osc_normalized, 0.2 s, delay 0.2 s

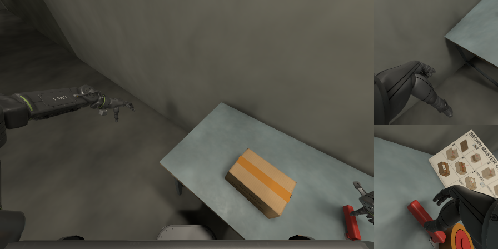R 206 -735 77, -3 0 -100, -24 -97 0, 50, tips 12 8 105, 20 71 106, 5 70 105, -8 34 55, -18 32 50. L 625 316 256, 2 -2 -100, -77 64 -2, 81, tips 13 11 103, 18 -89 104, 3 -90 106, -11 -90 102, -23 -88 85. Base. Head 0 50. Camera 130 -1 768, 64 0 -77, 0 -100 0

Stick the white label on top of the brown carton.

[-0.002, -0.001, 0.243, 0.000, 0.000, 0.000, -0.24, 0.000, 0.000, 0.000, 0.000, 0.000, 0.000, 0.000, 0.000, 0.000, 0.000, 0.000, 0.000, 0.000, 0.000, 0.000, 0.000, 0.000, 0.000, 0.000, 0.000, 0.000, -1.00, 0.000, 0.000, 0.000, 0.000, 0.000, 0.000, 0.000, 0.000, 0.000, 0.000, 0.000, 0.000, 0.000, 0.000, 0.000, 0.000, 0.000, 0.000, 0.000, 0.000]
